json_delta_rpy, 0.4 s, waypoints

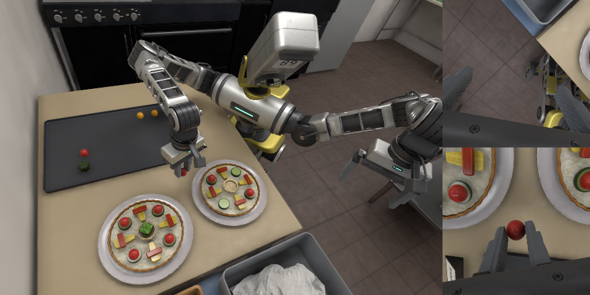R 433 -25 86, 0 0 -100, 98 -19 0, 24. L 292 413 235, 0 0 -100, 0 -100 0, 110. Base. Camera 772 232 675, -61 -27 -74, -54 83 14

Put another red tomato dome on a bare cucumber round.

{"right": {"position": {"x": -10.6, "y": 100.3, "z": -6.9}, "rotation": {"roll": 0.2, "pitch": 0.1, "yaw": 4.7}, "grip": 0.21}, "left": {"position": {"x": 0.2, "y": -0.2, "z": -0.2}}, "base": {"forward": 0.1, "left": -0.2, "turn_left": 0.0}}
